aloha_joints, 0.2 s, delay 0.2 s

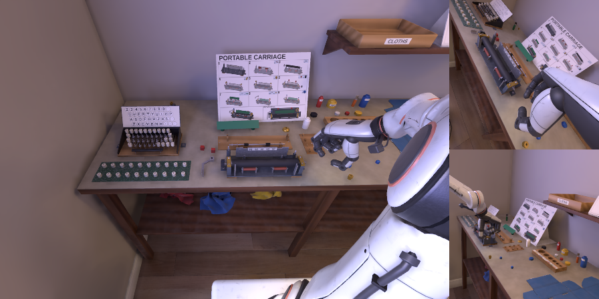R joints 41 5 112 23 69 -113, 504 -206 86, 0 1 -100, 85 53 0, 13, tips 24 42 155, 25 91 157, 9 62 105, -14 57 94, -30 55 84. Torso joints 409. Base. Camera 22 154 628, 71 -1 -71, -2 -100 0
[0.715, 0.090, 1.953, 0.408, 1.213, -1.973, 0.10, 0.024, 0.042, 0.155, 0.025, 0.091, 0.157, 0.009, 0.062, 0.105, -0.014, 0.057, 0.094, -0.030, 0.055, 0.084, 0.409, 0.000, 0.000, 0.000]

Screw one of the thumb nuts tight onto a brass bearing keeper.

[0.851, 0.140, 1.910, 0.451, 1.070, -1.803, 0.10, 0.024, 0.042, 0.155, 0.025, 0.091, 0.157, 0.008, 0.062, 0.106, -0.014, 0.057, 0.094, -0.030, 0.056, 0.084, 0.409, 0.000, 0.000, 0.000]
